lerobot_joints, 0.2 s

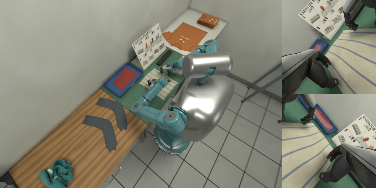R joints 66 73 -90 137 24 -62 70, 397 -259 47, 1 -5 -100, 98 18 0, 50, tips 15 14 124, 21 79 125, 4 80 125. L joints 61 7 -84 109 17 -98 75, 405 -59 48, 1 5 -100, -97 24 0, 51, tips 15 -14 125, 21 -80 125, 4 -80 126. Torso joints 285. Base. Camera 78 505 1064, 31 -37 -87, -78 -62 -1
{"right_j1.pos": 66.2, "right_j2.pos": 72.8, "right_j3.pos": -90.2, "right_j4.pos": 136.7, "right_j5.pos": 23.8, "right_j6.pos": -62.1, "right_j7.pos": 69.7, "right_grip.pos": 53, "right_thumb_x.pos": 14.8, "right_thumb_y.pos": 14.1, "right_thumb_z.pos": 124.3, "right_index_x.pos": 21.2, "right_index_y.pos": 79.2, "right_index_z.pos": 125.2, "right_middle_x.pos": 4.0, "right_middle_y.pos": 79.8, "right_middle_z.pos": 125.1, "left_j1.pos": 60.9, "left_j2.pos": 6.6, "left_j3.pos": -84.3, "left_j4.pos": 109.0, "left_j5.pos": 17.3, "left_j6.pos": -97.6, "left_j7.pos": 75.2, "left_grip.pos": 53, "left_thumb_x.pos": 14.8, "left_thumb_y.pos": -13.9, "left_thumb_z.pos": 124.7, "left_index_x.pos": 21.1, "left_index_y.pos": -79.9, "left_index_z.pos": 125.3, "left_middle_x.pos": 4.4, "left_middle_y.pos": -79.5, "left_middle_z.pos": 125.6, "t1.pos": 285.5, "forward.pos": 0.0, "left.pos": 0.0, "turn_left.pos": 0.0}

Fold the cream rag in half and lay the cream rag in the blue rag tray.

{"right_j1.pos": 64.3, "right_j2.pos": 71.1, "right_j3.pos": -92.5, "right_j4.pos": 134.0, "right_j5.pos": 19.1, "right_j6.pos": -60.1, "right_j7.pos": 72.1, "right_grip.pos": 53, "right_thumb_x.pos": 15.0, "right_thumb_y.pos": 14.1, "right_thumb_z.pos": 124.4, "right_index_x.pos": 21.4, "right_index_y.pos": 79.0, "right_index_z.pos": 125.5, "right_middle_x.pos": 4.0, "right_middle_y.pos": 79.9, "right_middle_z.pos": 125.1, "left_j1.pos": 59.0, "left_j2.pos": 7.1, "left_j3.pos": -86.0, "left_j4.pos": 106.8, "left_j5.pos": 14.9, "left_j6.pos": -94.5, "left_j7.pos": 75.8, "left_grip.pos": 53, "left_thumb_x.pos": 14.9, "left_thumb_y.pos": -13.7, "left_thumb_z.pos": 124.8, "left_index_x.pos": 21.0, "left_index_y.pos": -79.9, "left_index_z.pos": 125.3, "left_middle_x.pos": 4.4, "left_middle_y.pos": -79.5, "left_middle_z.pos": 125.6, "t1.pos": 284.9, "forward.pos": 0.0, "left.pos": 0.0, "turn_left.pos": 0.0}
